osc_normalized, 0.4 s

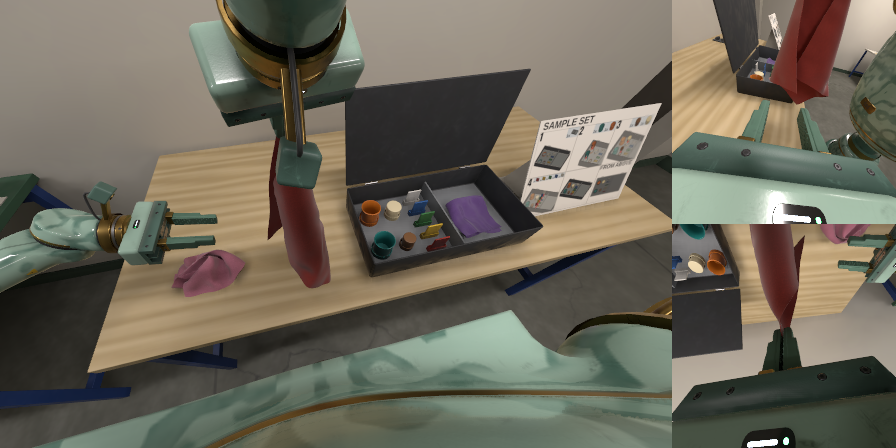R 380 -17 453, 58 9 -81, -16 99 0, 2. L 416 165 241, -2 -97 -24, -100 2 0, 40. Base. Head -14 55. Camera 122 -17 605, 56 -14 -82, -24 -97 0

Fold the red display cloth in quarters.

[-0.010, 0.007, 0.001, 0.003, 0.002, -0.290, 1.00, 0.008, -0.045, 0.014, 0.082, 0.007, 0.000, 0.27, 0.000, 0.000, 0.000, 0.000, 0.000]
